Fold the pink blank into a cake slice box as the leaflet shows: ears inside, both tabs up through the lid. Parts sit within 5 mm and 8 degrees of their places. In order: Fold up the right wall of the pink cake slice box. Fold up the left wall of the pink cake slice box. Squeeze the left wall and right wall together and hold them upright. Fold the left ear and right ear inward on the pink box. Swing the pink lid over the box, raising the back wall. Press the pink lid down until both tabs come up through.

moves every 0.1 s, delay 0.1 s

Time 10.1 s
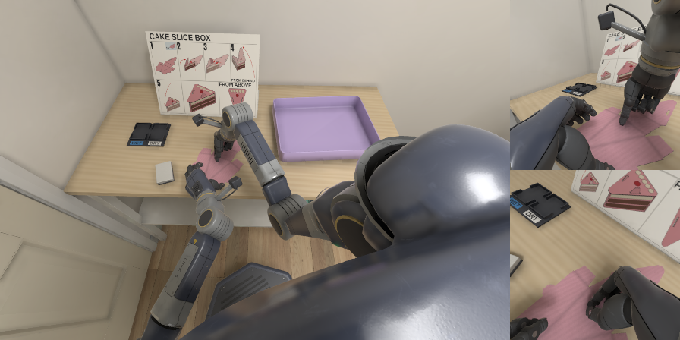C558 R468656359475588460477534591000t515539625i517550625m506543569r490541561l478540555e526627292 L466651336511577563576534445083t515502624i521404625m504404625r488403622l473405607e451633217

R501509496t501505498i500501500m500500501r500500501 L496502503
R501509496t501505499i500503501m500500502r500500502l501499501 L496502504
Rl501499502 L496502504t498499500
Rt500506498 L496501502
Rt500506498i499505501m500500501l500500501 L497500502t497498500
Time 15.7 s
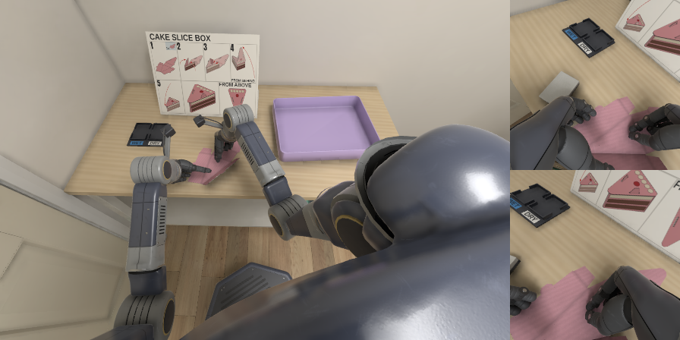C558 R468657360475589461476533591000t514534624i519545624m506543570r490541563l479539557e526627292 L455648341560573534579454460083t515502624i521404625m504404625r488403621l473404607e449629240

Ri500510502 L503498499
Ri500510502 L503496499
Rt500503499i500510502 L503494499r499504501
Ri500510502 L503492499
Ri500510502 L504490499r500506501
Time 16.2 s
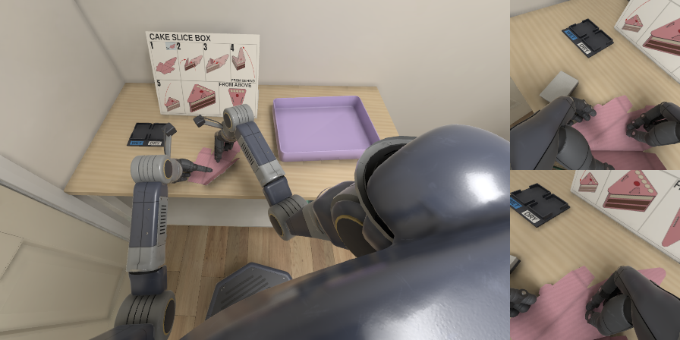C558 R468657360475589461476533591000t514534624i519545623m506543570r490541563l479539557e526627292 L457646341560573534579453460083t515502624i521404625m504404625r487400621l473404607e450629240

Ri500510502 L505488499r500507501
Ri500510502 L507487499r501508501
Ri500510502 L509487499
Ri500510502 L512488498500501499500r501508501
Ri500510502 L513490498
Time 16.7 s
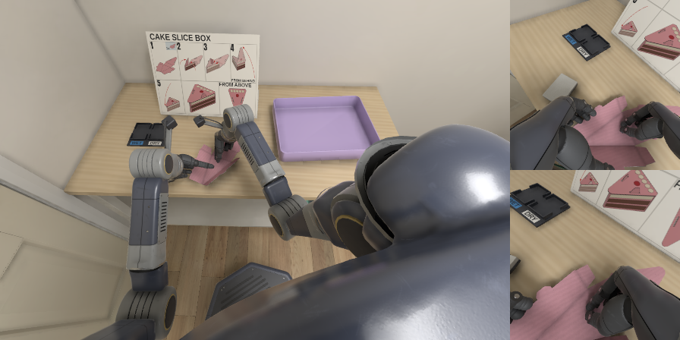C558 R469657360475589461476533591000t514534624i519544623m506543570r490541563l479539557e526627292 L459639340560573534579454460083t515502624i521404625m504404625r487403621l473404607e450628243

Ri500510502 L514493498
Ri500510502 L514495498r500503501
Ri500510502 L513496498r500501501
Ri500510502 L512497498r500499500
Ri500510502 L510498498
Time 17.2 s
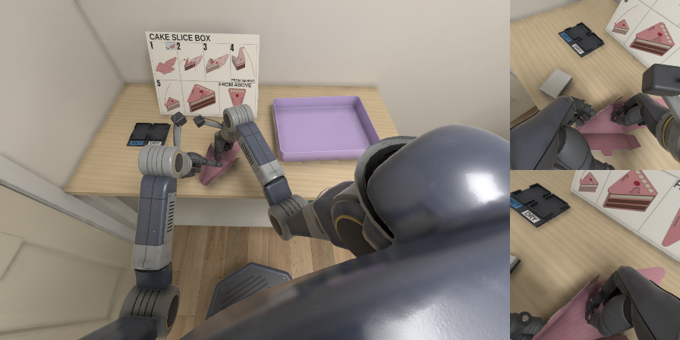C558 R468657360475589461476533591000t514534624i519544623m506543570r490541563l479539557e526627292 L467636339561572533578453459083t515502624i521404625m504404625r488408623l473404607e451627244

Ri500510502 L507499498r500498500
Ri500510502
Ri500510502 L498500500t500507500i500493500m500493500r500493500l499493497
Ri500510502 L492499501t500510499i500492500m500489500r500486499
Ri500510502 L487499501501500501500i500493499m500491500r500490499l499493496
